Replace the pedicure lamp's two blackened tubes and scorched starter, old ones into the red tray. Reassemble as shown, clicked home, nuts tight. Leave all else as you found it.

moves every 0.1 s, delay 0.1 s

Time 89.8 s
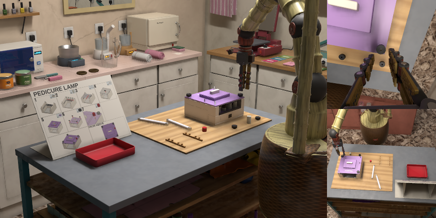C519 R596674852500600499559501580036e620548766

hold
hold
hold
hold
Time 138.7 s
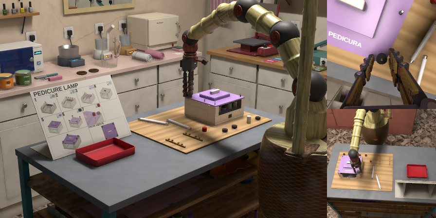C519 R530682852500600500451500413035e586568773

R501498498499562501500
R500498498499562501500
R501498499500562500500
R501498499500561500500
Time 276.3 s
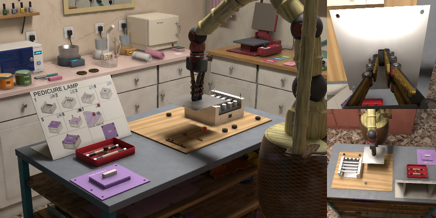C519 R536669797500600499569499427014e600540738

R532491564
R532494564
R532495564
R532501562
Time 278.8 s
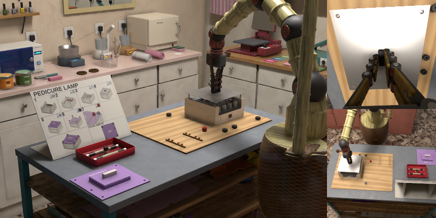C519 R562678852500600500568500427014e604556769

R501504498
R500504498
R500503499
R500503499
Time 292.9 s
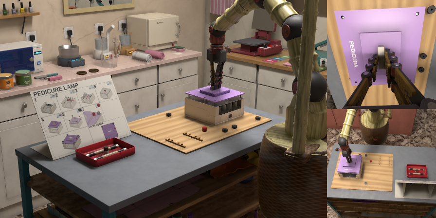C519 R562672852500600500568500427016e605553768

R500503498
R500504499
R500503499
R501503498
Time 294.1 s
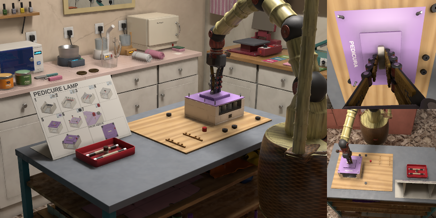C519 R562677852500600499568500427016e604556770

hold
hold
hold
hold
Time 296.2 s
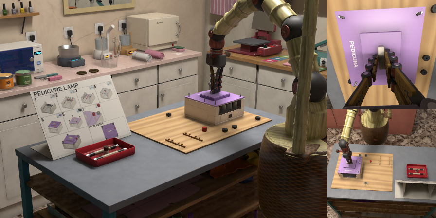C519 R562677852500600500568500427016e604556770

R502500496
R501500495
R500500495
R499500495
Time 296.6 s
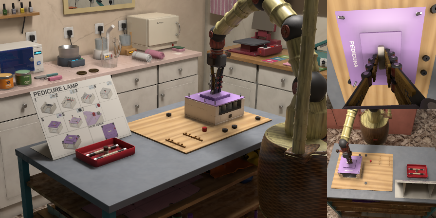C519 R562677852500600500568500427016e604555769

R498500495
R498500495
hold
R498500497
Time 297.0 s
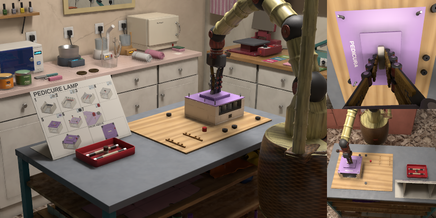C519 R562677851500600501568500427016e604555769

R497501498
hold
R497500499
R497500500
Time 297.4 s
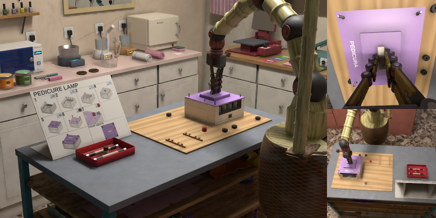C519 R562677851500600500568500427016e603556769

R497500501
hold
R500500500
R501500501
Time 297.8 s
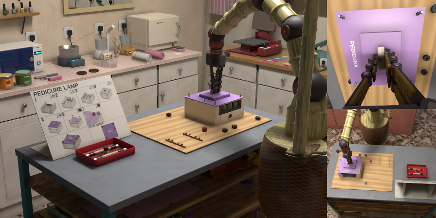C519 R562677852500600500568500427016e603556770

R501499501
R502499501
R504499501
R504499500
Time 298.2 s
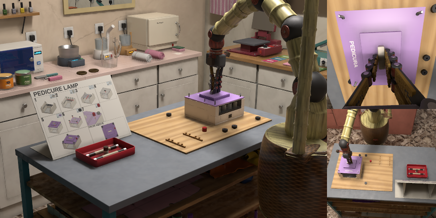C519 R562677852500600500568500427016e604556770

R504499499
R504499498
R505499496
R506499496
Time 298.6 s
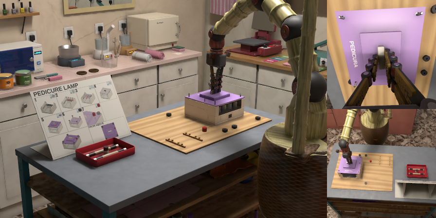C519 R562677852500600500568500427016e604555769

R504500497
R504500496
R502500496
R501500496
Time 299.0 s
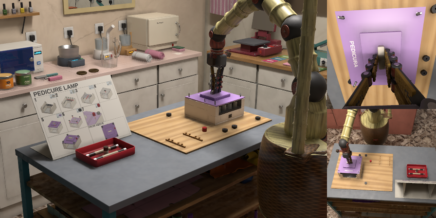C519 R563677852500600500568501427016e604555769

R500501497
R499501498
R498501499
hold
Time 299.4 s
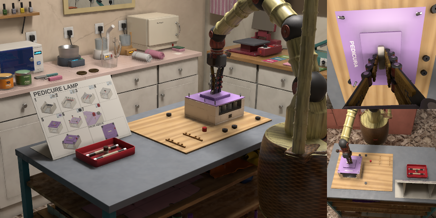C519 R563677852500600500568500427016e604556769

R497500500
R498500499
hold
hold
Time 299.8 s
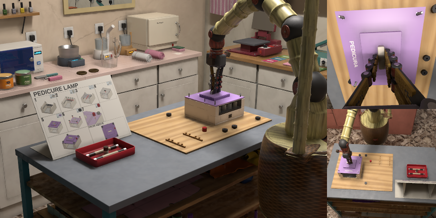C519 R562677852500600500568500427016e604556770

R500500497
R500500496
R499500496
R499499497
R498499497
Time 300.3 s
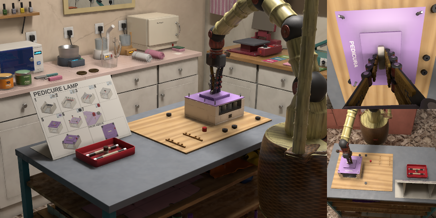C519 R562677852500600500568500427016e604556769

R498500497
R497500497
R497500498
R496500499
R495499499
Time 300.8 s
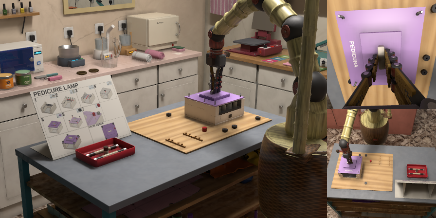C519 R562677852500600500568500427016e603556769

R495499500
hold
R498499500501500500500
R499499500
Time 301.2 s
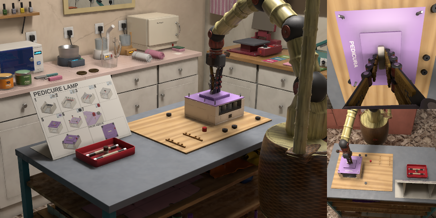C519 R562677852500600500568500427016e603556770

R500499500
R500498500
R501497499
R502495499
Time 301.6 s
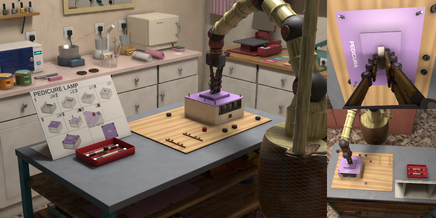C519 R562677852500600500568500427016e603556770

R503496498502499500500
hold
R502498497
R501499498500500499500
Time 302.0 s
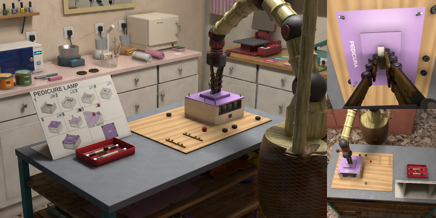C519 R562677852500600501568501427016e604555769

R501500498500501499500
hold
R500500499501501500500
R501500499
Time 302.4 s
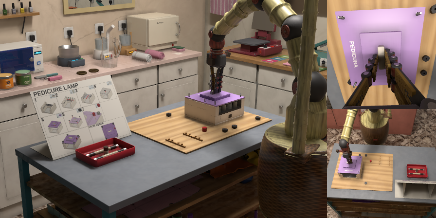C519 R562677852501600501568500427016e604555769

hold
R501500500
R502500501
R502500502
R503500502
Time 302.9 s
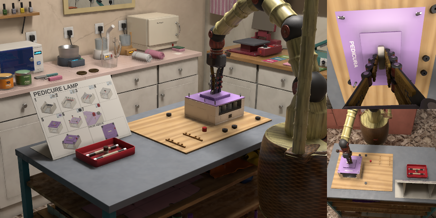C519 R562677852501600501568500427016e604556769

R504500503
R505500504
hold
R504500502
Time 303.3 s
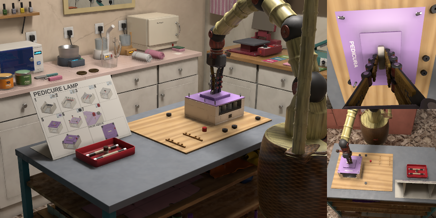C519 R562677852500600500568500427016e604556770

R503500501501500500500
R502500500
R501499499501499500500
R500497498501498500500
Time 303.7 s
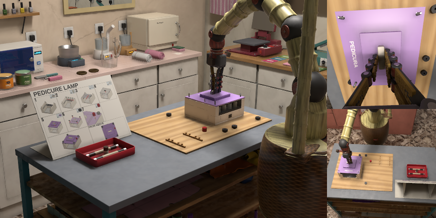C519 R562677852500600501568500427016e604556769

R500496497
R499497497501499500500
R499498497500502500500
R499500497500504500500
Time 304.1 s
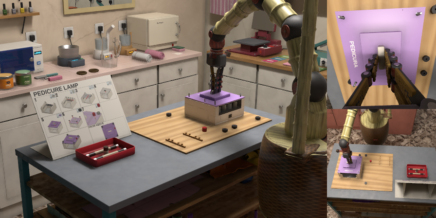C519 R562677852500600501568500427016e604555769

hold
hold
R500500498500500500500
R500500498500498500500
R501501497500497500500
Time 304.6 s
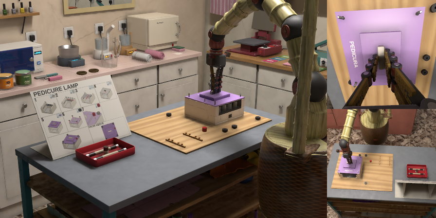C519 R562677852501600501567500426016e604555769

R502501497
R502501498
R503501498
R504501497
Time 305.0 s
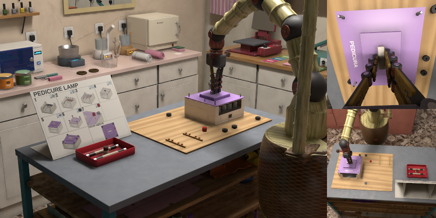C519 R562677852500600501568500427016e604555769

R505500496
hold
R506501495
R506501495500500500500
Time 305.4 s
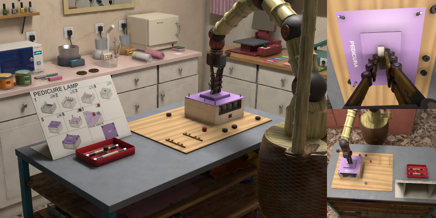C519 R562677852500600501568501427016e604555768

R504501495500502500500
R503501496500504500500
R501501497499505499500
R499501499499502499500
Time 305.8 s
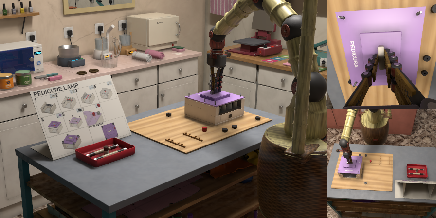C519 R562677852500600502568501426016e604555768

R498501500499498499500
R497501501500493500500
R497501501500490500500
hold
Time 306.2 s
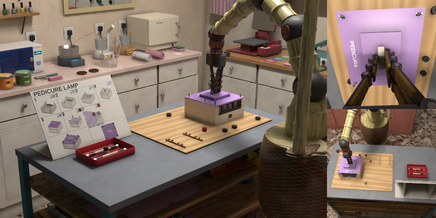C519 R562677852501600501570500429016e603556769

R499501499500497500500
R499500499501504501500
R499500499501505501500
R499499498
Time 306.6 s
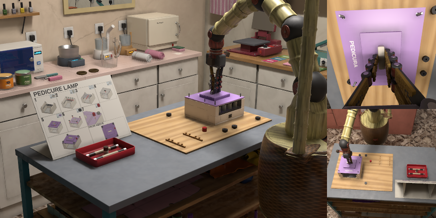C519 R562677852501600501568500427016e603556770

R499499496
R500499495
hold
R500500494
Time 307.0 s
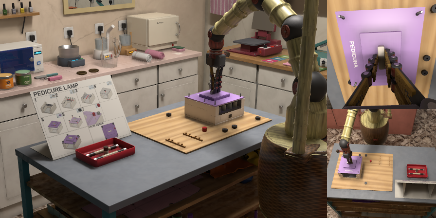C519 R562677852501600501568500427016e603556769

R500500493
R499500492
hold
hold
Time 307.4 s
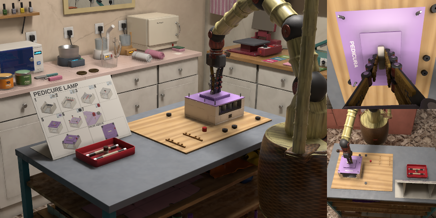C519 R562677851501600502568501426016e604555768

R499501495499499500500
R500501497499497500500
R500500499499496500500
R501500500
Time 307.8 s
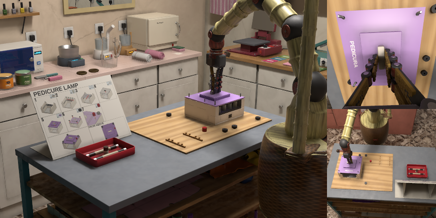C519 R562677851501600501568500427016e603555768

R501501501500500501500
R502500501500505501500
R502500501500506501500
hold
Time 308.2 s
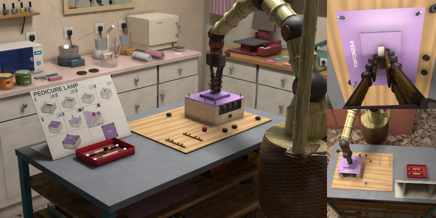C519 R562677852501600501567500426016e603556769

R501500500500502500500
R501500499500500500500
hold
R500500500
R499500499
R498499499
hold
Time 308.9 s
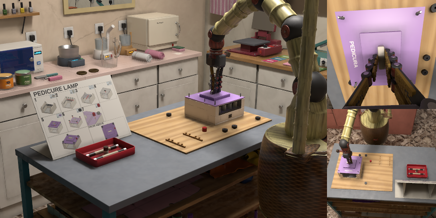C519 R562677852501600501567500426016e603556769

R496499499
R495500500
R494499500
R494499500
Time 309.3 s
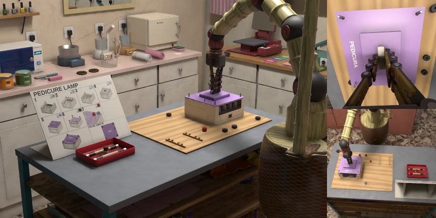C519 R562677852501600500568499426016e603556770

R494499500501501501500
R496499499501498501500
R498498499501496501500
R500498498501494501500
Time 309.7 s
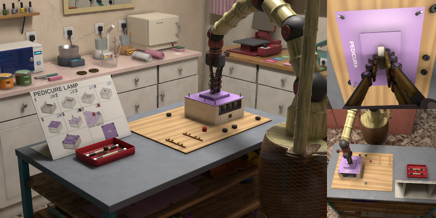C519 R562677852502600500568499427016e602557770

R502498498501496501500
R503498497500500501500
R504499497500506501500
R503498497500507501500
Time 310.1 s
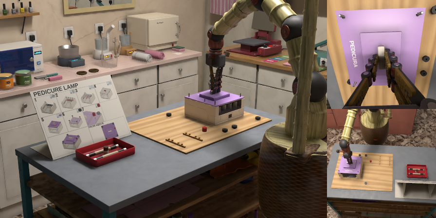C519 R562677852501600501568500427016e603555769

R502499498
R502499498500502500500
R502499498500498500500
R501500498
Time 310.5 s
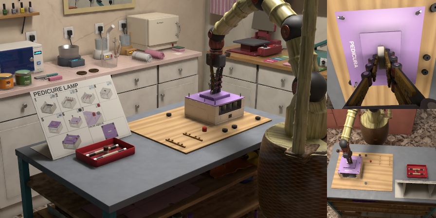C519 R562677852501600501567500426016e604555769

R501500499500498500500
R500500501
R499500501
R498500502
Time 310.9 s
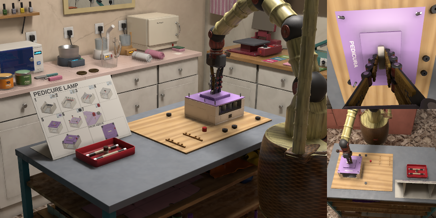C519 R562677852501600501568500427016e603556769

R498500502
R499500503
R500499503
hold
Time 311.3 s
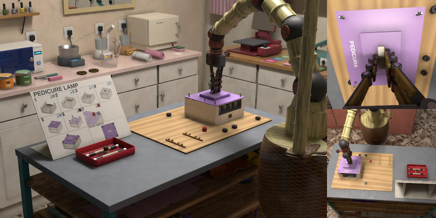C519 R562677852501600500568500427016e603556770

hold
R500499502
R500499501500500502514
hold
hold
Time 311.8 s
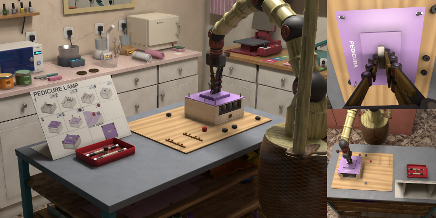C519 R562677852500600500568500427016e603556770

hold
hold
hold
hold
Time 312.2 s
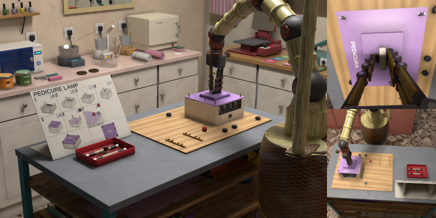C519 R562678853499600500568500427030e604556770

hold
hold
hold
R500487499
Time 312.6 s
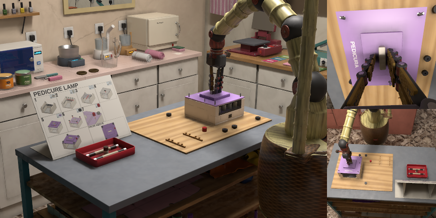C519 R562678853499600500568501427030e604556770

R501474497500499499505
R505466488500498499500
R511469474500496500500
R518476459500493500500
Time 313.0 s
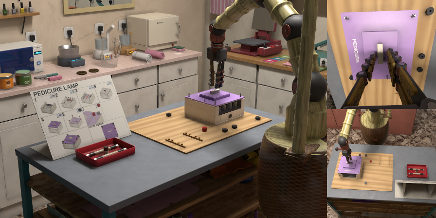C519 R564667849500600500570500429030e607550764

R524486447500490500500
R526500441500489499500
R526512442499490500500
R524526446499490499500
